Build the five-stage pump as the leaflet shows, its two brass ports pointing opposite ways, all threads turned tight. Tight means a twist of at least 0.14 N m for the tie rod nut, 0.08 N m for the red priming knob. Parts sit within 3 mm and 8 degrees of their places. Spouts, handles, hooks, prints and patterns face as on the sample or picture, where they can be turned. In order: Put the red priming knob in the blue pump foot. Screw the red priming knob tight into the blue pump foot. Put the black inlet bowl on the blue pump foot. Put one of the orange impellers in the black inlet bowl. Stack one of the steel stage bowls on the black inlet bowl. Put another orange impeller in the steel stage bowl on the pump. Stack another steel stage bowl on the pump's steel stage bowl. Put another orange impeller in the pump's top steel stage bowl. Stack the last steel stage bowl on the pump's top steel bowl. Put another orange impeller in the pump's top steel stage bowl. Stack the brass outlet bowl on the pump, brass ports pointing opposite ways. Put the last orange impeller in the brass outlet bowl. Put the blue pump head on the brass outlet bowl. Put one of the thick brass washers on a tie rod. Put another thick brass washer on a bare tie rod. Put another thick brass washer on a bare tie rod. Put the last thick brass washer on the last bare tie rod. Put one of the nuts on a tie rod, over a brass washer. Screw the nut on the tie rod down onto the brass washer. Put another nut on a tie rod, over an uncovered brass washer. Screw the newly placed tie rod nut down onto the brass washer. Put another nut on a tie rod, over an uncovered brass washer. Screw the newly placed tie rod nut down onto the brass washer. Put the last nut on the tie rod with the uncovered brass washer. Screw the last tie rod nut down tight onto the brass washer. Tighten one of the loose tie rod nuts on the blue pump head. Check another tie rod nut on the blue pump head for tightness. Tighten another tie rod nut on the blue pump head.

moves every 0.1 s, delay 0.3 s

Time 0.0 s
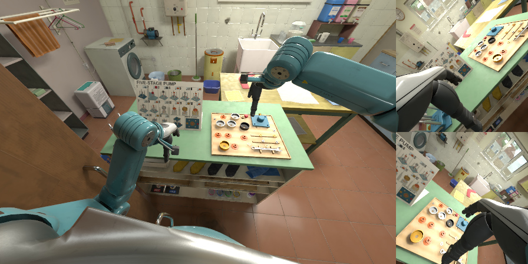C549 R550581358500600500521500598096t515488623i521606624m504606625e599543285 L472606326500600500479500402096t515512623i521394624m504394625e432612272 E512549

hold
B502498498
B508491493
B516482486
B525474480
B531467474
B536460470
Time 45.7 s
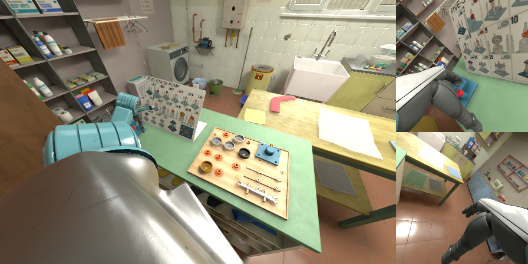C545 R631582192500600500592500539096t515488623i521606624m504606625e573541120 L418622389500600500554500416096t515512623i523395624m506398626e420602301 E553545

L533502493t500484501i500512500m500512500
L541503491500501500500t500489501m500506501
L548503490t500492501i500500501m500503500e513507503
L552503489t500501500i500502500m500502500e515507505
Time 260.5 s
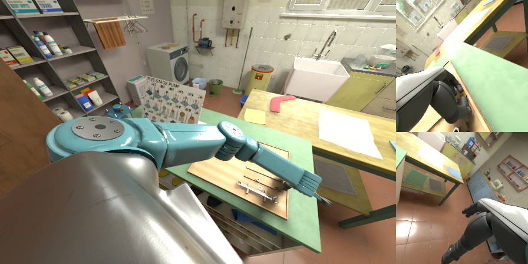C545 R631582193500600500592500539096t515488623i521606624m504606625e573541120 L596651320500600500450500414005t517469607i518441608m506457574e518576318 E553545

Lt501496498i501505498m500500497
Lm500500497
Lm500500497
Lm500500497
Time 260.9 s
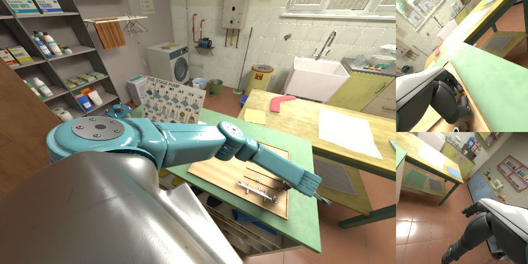C545 R631582193500600500592500539096t515488623i521606624m504606625e573541120 L596651319500600500450500414004t518468606i518440608m506457572e518576318 E553545

hold
Lm500500497
L500495501
L500483501
L496469502m500500497
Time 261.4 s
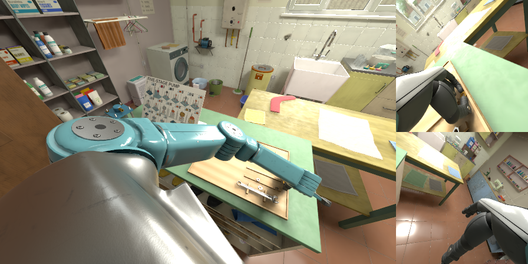C545 R631582193500600500592500539096t515488623i521606624m504606625e573541120 L596651319500600500450500414004t518468606i518440608m506457568e518576318 E553545

L487459506500499500500
L473462512500497500500e480481535
L459475519500496500500m500499499e470486538
L451486523500496501500e462491538
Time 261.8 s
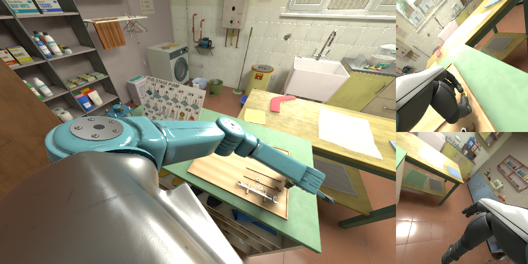C545 R631582193500600500592500539096t515488623i521606624m504606625e573541120 L596644320500600500450500414004t518468606i518440608m506457565e517573322 E553545

L447491525500496501500e458493535
L447492524500496501500
L447491524499496501500
L447492524499496501500
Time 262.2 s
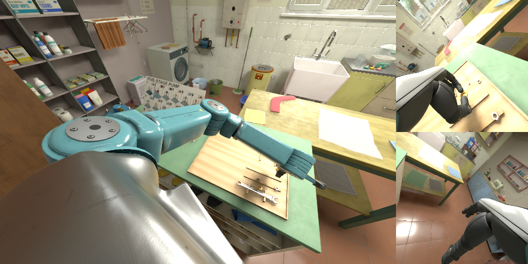C545 R631582193500600500592500539096t515488623i521606624m504606625e573541120 L581632327501600501454501411004t518468606i518440608m506456563e505567337 E553545

L447492525500495501500e451489519
L448492524500495501500e450487516
L448491524500496501500e448486512
L448492523500496501500e446486508
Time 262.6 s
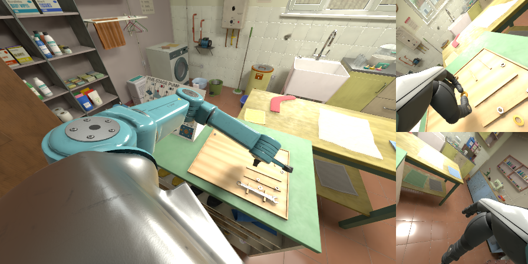C545 R631581192500600500592500539096t515488623i521606624m504606625e573541120 L558628337501600500459500409004t518468606i518440608m506456563e485564349 E553545

L448491524500496500500e445485503
L448491524500496500500e443483499
L448491524500496500500
L449491524500496501500
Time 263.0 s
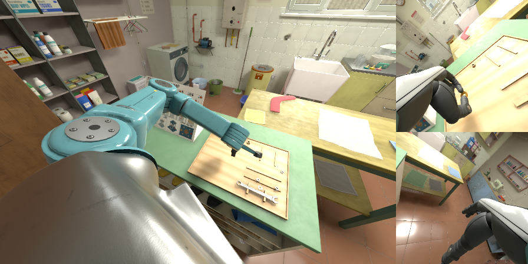C545 R631582193500600500592500539096t515488623i521606624m504606625e573541120 L536625347500600501464501407004t518468606i518440608m506456563e463559354 E553545

L448491524500496501500
L448491524500495500500
L448491523500495500500
L449491523500496501500
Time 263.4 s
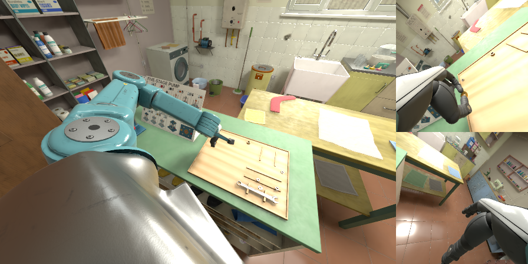C545 R631581193500600500592500539096t515488623i521606624m504606625e573541120 L514621357500600501470501405004t518468606i518440608m506456563e438552352 E553545

L449491524500496501500
L448491524500496500500
L448491524500496500500e465486465
L448491524500496500500t499497498i501506497m500499500e472486467
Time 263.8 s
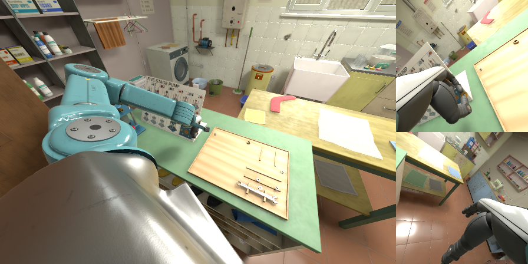C545 R631581193500600500592500539096t515488623i521606624m504606625e573541120 L492617367500600501476501403004t518468606i518440608m506456563e417544342 E553545

L448491524500496500500e477486469
L448491524500496500500e482486472
L448491524500495500500e486488476
L448491524500495500500
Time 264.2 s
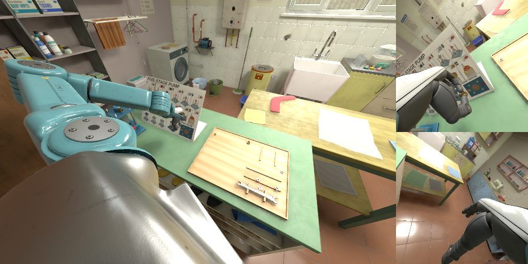C545 R631582193500600500592500539096t515488623i521606624m504606625e573541120 L470613377500600500482500402004t518468606i518440608m506455563e403537327 E553545

L449491524500496500500
L449491524500496501500
L448491524501496501500
L448491524501496500500e499493495
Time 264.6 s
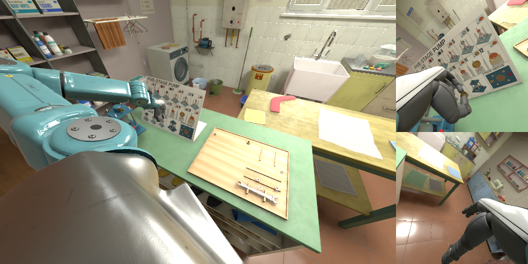C545 R631582193500600500592500539096t515488623i521606624m504606625e573541120 L448609387500600500488500401005t518467606i518440608m506455563e396531317 E553545

L448491523500496500500e500497498
L448491523500496500500e501502502
L449491524500496500500e500509504
L454495521500496500500
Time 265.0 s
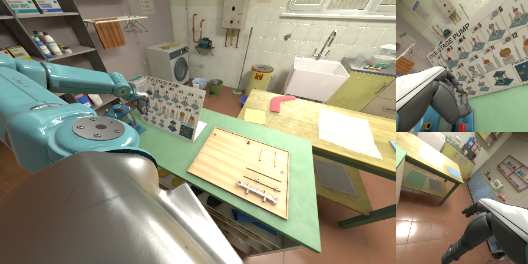C545 R631582193500600500592500539096t515488623i521606624m504606625e573541120 L426606398500600501494501400005t518467606i518440608m506455563e396527314 E553545

L463503517500497501500
L476510511
L490513505
L498511501
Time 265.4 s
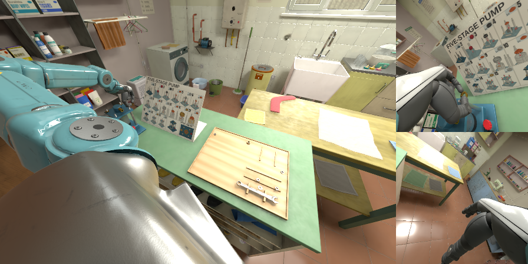C545 R631582193500600500592500539096t515488623i521606624m504606625e573541120 L405602407501600500500500400005t518467606i518440608m506455563e396530315 E553545

L500506500
hold
hold
hold
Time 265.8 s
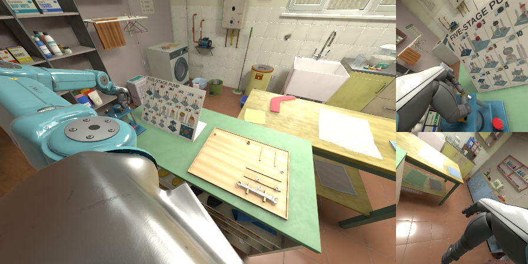C545 R631582193500600500592500539096t515488623i521606624m504606625e573541120 L399607410500600500501500400005t518467606i518440608m506455563e397534318 E553545

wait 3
L500500502
L500501503
hold
hold
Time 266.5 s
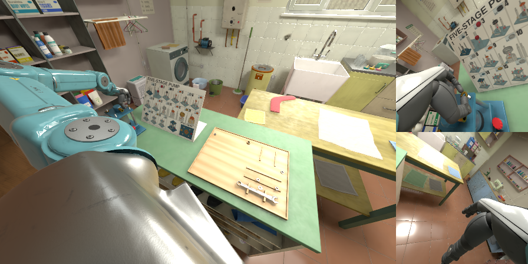C545 R631582193500600500592500539096t515488623i521606624m504606625e573541120 L399607410500600500501500400005t518467606i518440608m506455563e397534318 E553545

hold
hold
hold
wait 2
L499501501
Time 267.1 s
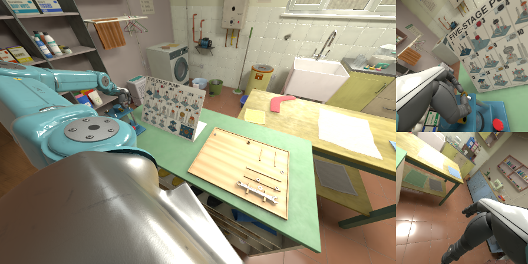C545 R631582193500600500592500539096t515488623i521606624m504606625e573541120 L399608411500600500501500400005t518467606i518440608m506455563e397534319 E553545

L499503501
L499504501
L500503500
L500502500
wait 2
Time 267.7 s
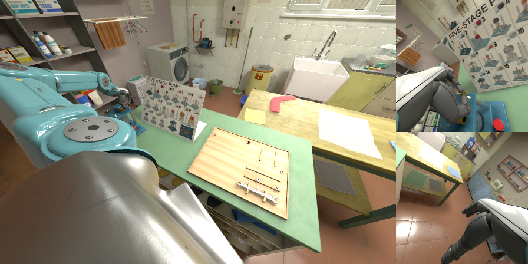C545 R631582193500600500592500539096t515488623i521606624m504606625e573541120 L398609411500600500501500400005t518467606i518440608m506455563e397535320 E553545

hold
hold
hold
hold
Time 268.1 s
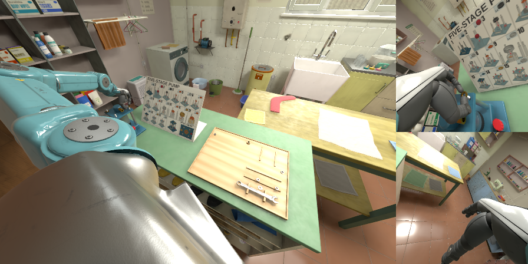C545 R631582193500600500592500539096t515488623i521606624m504606625e573541120 L398609411500600500501500400005t518467606i518440608m506455563e397535320 E553545

L500501500
hold
hold
L500501500
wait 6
L501500500
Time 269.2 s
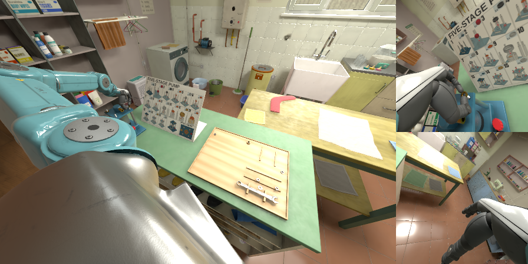C545 R631582193500600500592500539096t515488623i521606624m504606625e573541120 L398609411500600500501500400005t518467606i518441608m506455563e397535320 E553545

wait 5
Lt499497497
hold
hold
L500503500
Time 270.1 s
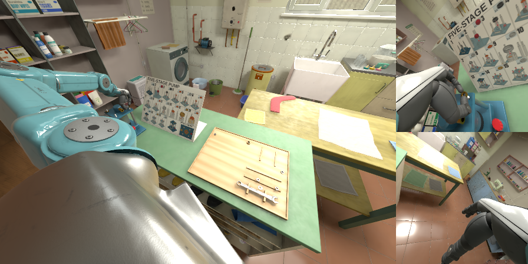C545 R631582193500600500592500539096t515488623i521606624m504606625e573541120 L399609411500600500501500400005t517467607i518441608m506455563e397535320 E553545

L501507500
L501509500
L500508501
L500505501
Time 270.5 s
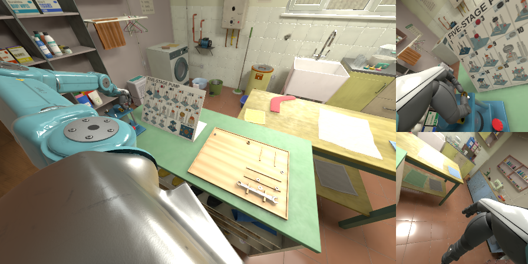C545 R631582193500600500592500539096t515488623i521606624m504606625e573541120 L399610411500600500501500400005t517467606i518440608m506455563e397535320 E553545

hold
hold
Lt500498499i501503499
L501500500t501500500i500501500
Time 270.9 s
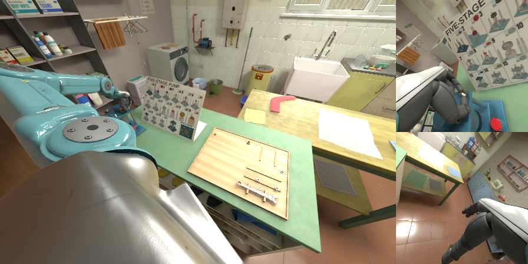C545 R631582193500600500592500539096t515488623i521606624m504606625e573541120 L399613411500600500501500400005t517467606i518440608m506455563e398536321 E553545

Lt500501500i500499500
Lt500502500i499498500
Lt500503500i500497500
Lt500504500i500496500m500500501
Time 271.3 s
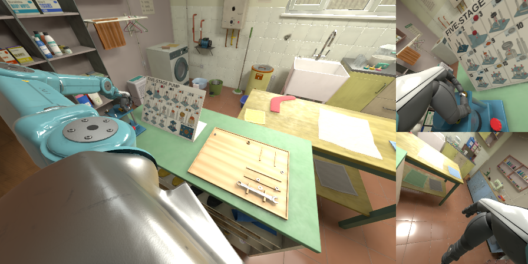C545 R631582193500600500592500539096t515488623i521606624m504606625e573541120 L399613411500600500501500400005t517467607i519440608m506455563e398536321 E553545

Lt500504500i499494500m500501505
Lm500500506
Lt500501500i499497499m500500506
Lm500500506
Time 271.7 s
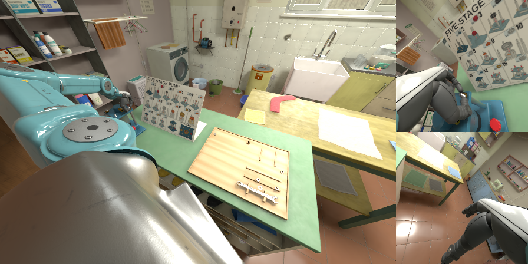C545 R631582193500600500592500539096t515488623i521606624m504606625e573541120 L399613411500600500501500400009t517470607i518438608m506455563e398536321 E553545

Lm500501505
Lm500501504
hold
hold
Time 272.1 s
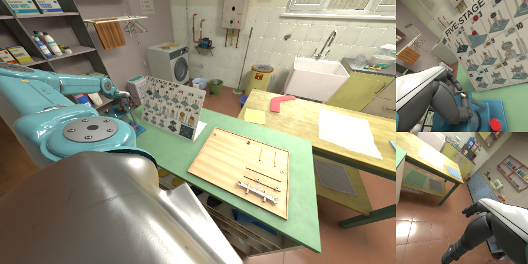C545 R631582193500600500592500539096t515488623i521606624m504606625e573541120 L399613411500600500501500400014t517473606i517433608m506455570e398536321 E553545

L500494500
L500488500
L500485500
L500487500
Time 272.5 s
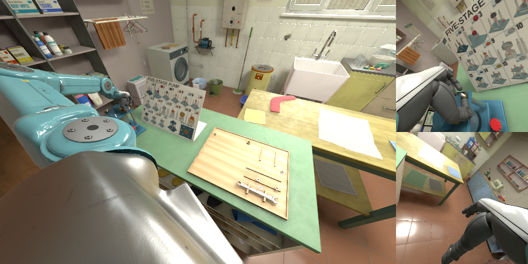C545 R631582193500600500592500539096t515488623i521606624m504606625e573541120 L399613411500600500501500400013t517473606i517433607m506456574e398536321 E553545

L500492500
hold
hold
hold
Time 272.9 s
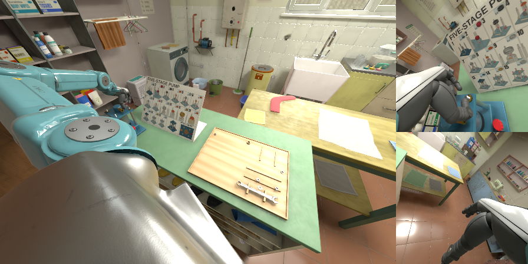C545 R631582193500600500592500539096t515488623i521606624m504606625e573541120 L399607411500600500501500400013t517473606i517433607m506456574e397534319 E553545

Lt504498501i500497502m500500501
Lt525486502i499479509m499501515
Lt543467495i502452507m497472546
Lt545450482i508434491m497419545
Lt525442470i507448485m499397517
Lt498449467i508469482m501419488
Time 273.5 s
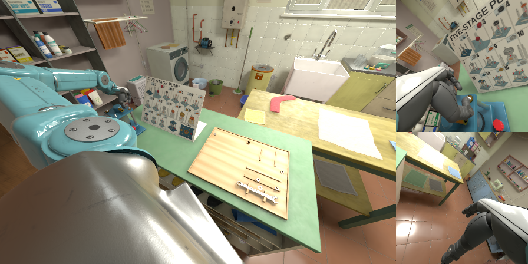C545 R631582193500600500592500539096t515488623i521606624m504606625e573541120 L399607411500600500501500400013t523470608i517428611m506457577e397534319 E553545

Lt487468478i504491492m501463481
Lt489487491i503499498m500491493
Lt495501504i502508507m500518511
Lt494512514i502518515m500576514
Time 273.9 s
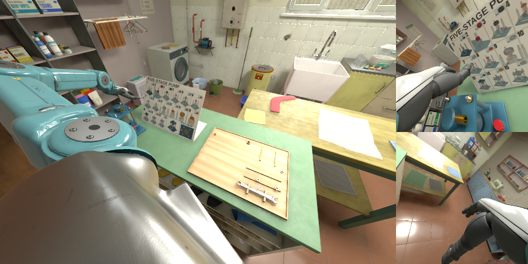C545 R631582193500600500592500539096t515488623i521606624m504606625e573541120 L399607411500600500501500400034t569411583i524361602m504362616e397534319 E553545

Lt486519518i503522517m501604477
Lt478520516i502523515m501583443
Lt482514508
Lt489507503i500509504
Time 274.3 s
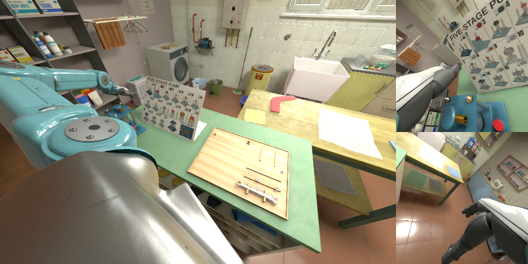C545 R631582193500600500592500539096t515488623i521606624m504606625e573541120 L399607411500600500501500400014t556400579i527366606m504377622e397534319 E553545

Lt496503501m500500491
Lt499502501m500500497
L500494500
L500483500t500501500
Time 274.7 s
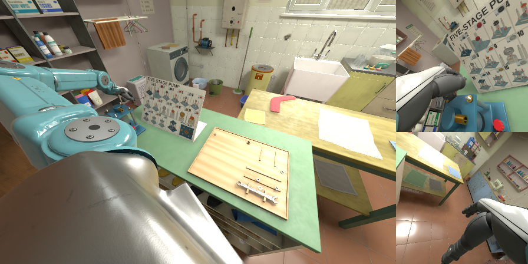C545 R631582193500600500592500539096t515488623i521606624m504606625e573541120 L399607411500600500501500400000t534420594i529389621m505460567e397534319 E553545

L508477495500502500500t499501500
L522478488501507499500
L534489482501511499500
L542504477501513499500
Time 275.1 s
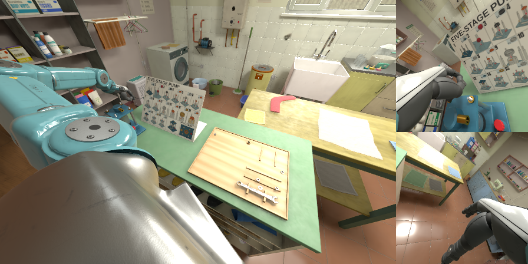C545 R631582193500600500592500539096t515488623i521606624m504606625e573541120 L399603411500600500501500400000t533421595i529390621m505460564e397533318 E553545

L546514475501514499500
L547517474501514499500
L546516473501514499500
L547516472500513499500e499501498
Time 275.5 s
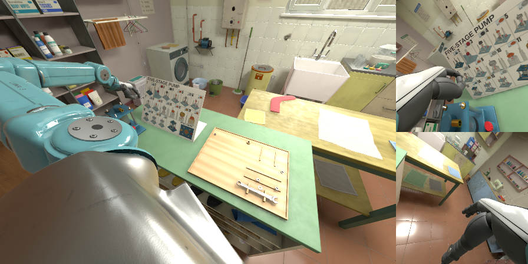C545 R631582193500600500592500539096t515488623i521606624m504606625e573541120 L412599404500600502488502401000t533422595i529390621m505460564e394529312 E553545

L547516472500513499500
L547515473501513499500
L546515472501513499500
L547515472501512499500
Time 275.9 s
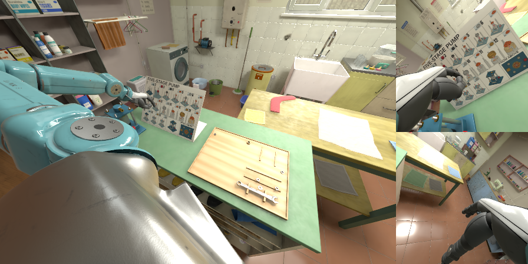C545 R631582193500600500592500539096t515488623i521606624m504606625e573541120 L431606393501600503468503405000t533422595i529390621m505460564e394527310 E553545

L546514471500512499500e500521506
L546514471500511499500
L546514471501511499500
L545513471501511499500
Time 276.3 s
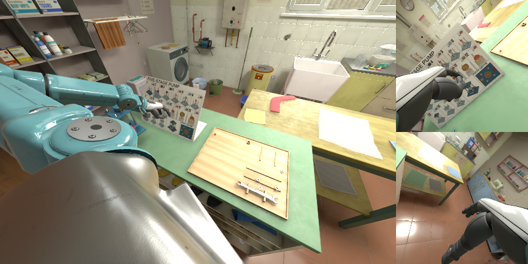C545 R631582193500600500592500539096t515488623i521606624m504606625e573541120 L451612381503600504451505413000t533422595i529390621m505460564e394531312 E553545

L545512470501511499500
L545512470501510499500
L545512470501509499500
L545512469501509500500
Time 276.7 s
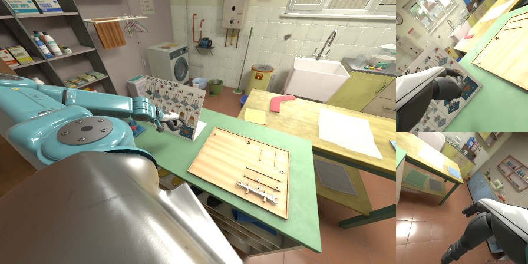C545 R631581192500600500592500539096t515488623i521606624m504606625e573541120 L471618369505600505438507422000t533422595i529390621m505460564e395540316 E553545

L544511469501509500500e534503540
L544511469500509499500e543500543
L545511468500508499500
L545511467500508499500
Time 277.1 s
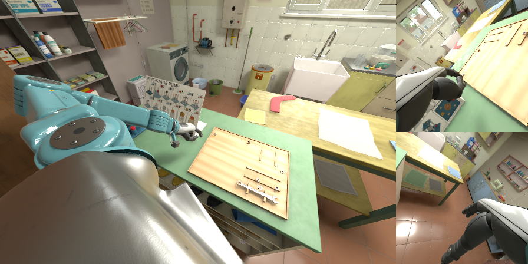C545 R631581192500600500592500539096t515488623i521606624m504606625e573541120 L490623356506600506427509432000t533422595i529390621m505460564e403546328 E553545

L545510467501508499500
L544510467501507499500
L544509467500507498500
L544509466500507499500
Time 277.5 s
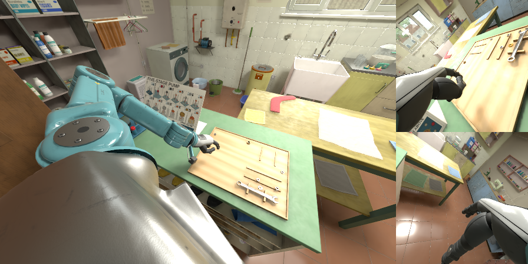C545 R631582193500600499592500539096t515488623i521606624m504606625e573541120 L509627342508600506420510441000t533422595i529390621m505460564e424548346 E553545

L544508466501506499500
L543508465501506499500
L542509466500505499500e558517495
L540511467500505499500e555516490
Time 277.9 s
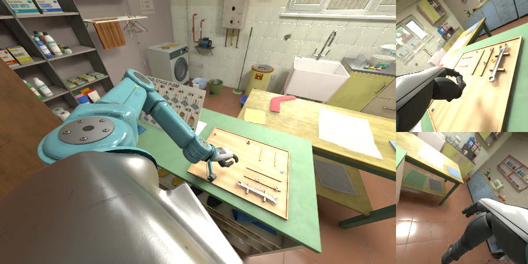C545 R631581193500600499592500539096t515488623i521606624m504606625e573541120 L528632328510599506414512450000t532422595i529390621m505460564e450554354 E553545

L532515474501504499500e542515489
L517519486e523515490
L506516495500501499500e508511494
L501509499
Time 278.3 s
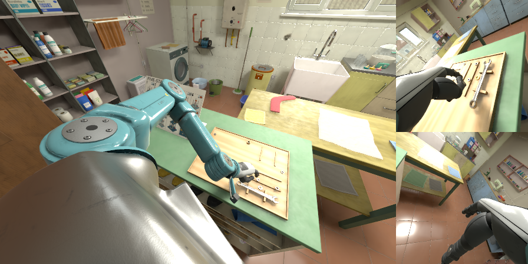C545 R631581192500600499592500539096t515488623i521606624m504606625e573541120 L546635314512599506411513457000t532422595i529390621m505460564e475562353 E553545

hold
hold
hold
hold
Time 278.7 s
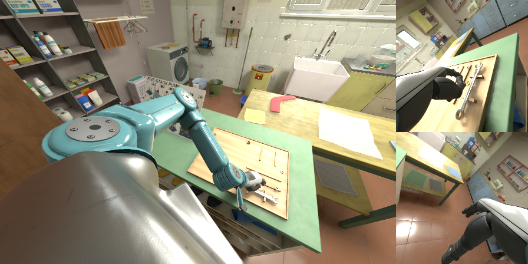C545 R631581193500600500592500539096t515488623i521606624m504606625e573541120 L551642310513599506410514459000t532422595i529390621m505460564e481567350 E553545

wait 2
L500490500
L500482500
L500487500
L500499500
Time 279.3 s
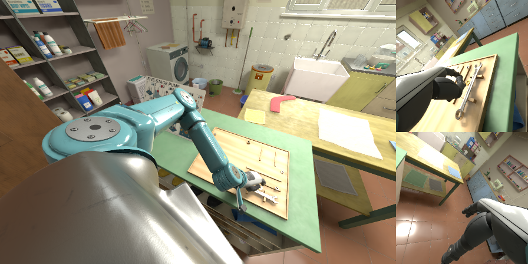C545 R631582193500600500592500539096t515488623i521606624m504606625e573541120 L550641310513599506410514459000t532422595i529390621m505460564e481567350 E553545

L500510500
L500515500
L500511500
L500505500
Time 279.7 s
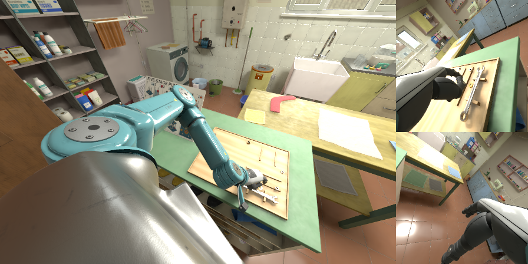C545 R631582193500600500592500539096t515488623i521606624m504606625e573541120 L551638310513599506410514459000t532422595i529390621m505460564e480565351 E553545

hold
hold
hold
hold
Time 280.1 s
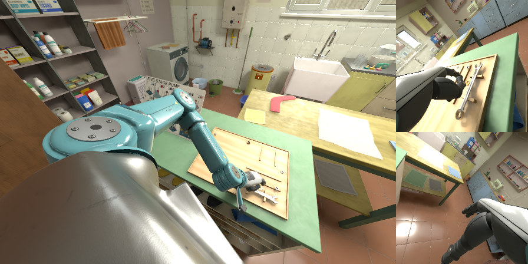C545 R631581193500600500592500539096t515488623i521606624m504606625e573541120 L551642310513599506410514459000t533422595i529390621m505460564e480567350 E553545

hold
L500507501e503501499
L501515501e504505497
L501516500
L501513500
L500508500
L500503500
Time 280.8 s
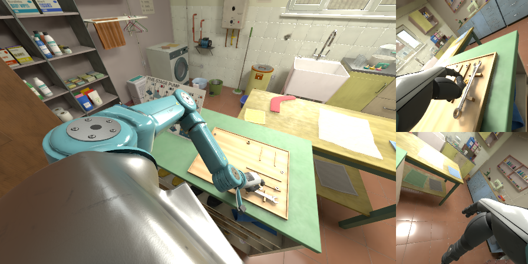C545 R631581193500600500592500539096t515488623i521606624m504606625e573541120 L551645310513599506410514459000t533422595i529390621m505460564e481568349 E553545

hold
hold
hold
hold
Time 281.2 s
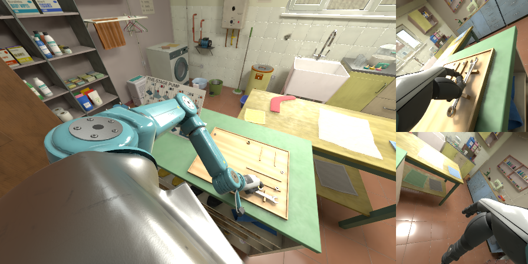C545 R631582193500600500592500539096t515488623i521606624m504606625e573541120 L551649310513599506410514459000t532422595i529390621m505460564e481570348 E553545

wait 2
L500502500
L500503500
L500503500
L500502500
L500503500
hold
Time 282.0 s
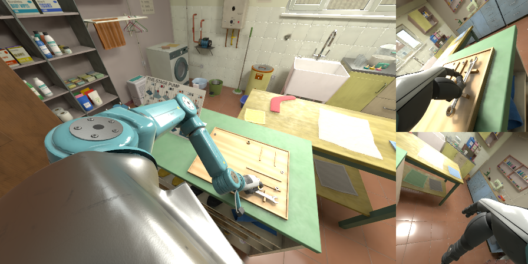C545 R631582193500600500592500539096t515488623i521606624m504606625e573541120 L551649310513599506410514459000t532422595i529390621m505460564e481571348 E553545

L500500500
hold
hold
hold
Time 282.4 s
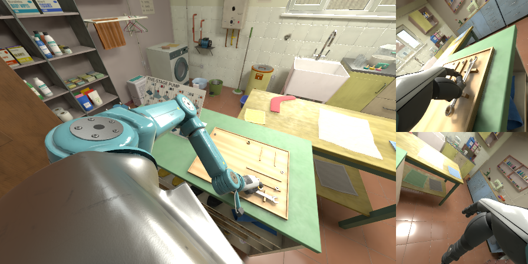C545 R631581193500600500592500539096t515488623i521606624m504606625e573541120 L551650310513599506410515459000t532422595i529390621m505460564e481571348 E553545

Li499501501
hold
L501500500
L503501500
L506501501
L506497501
L504493501500500501500i501500500
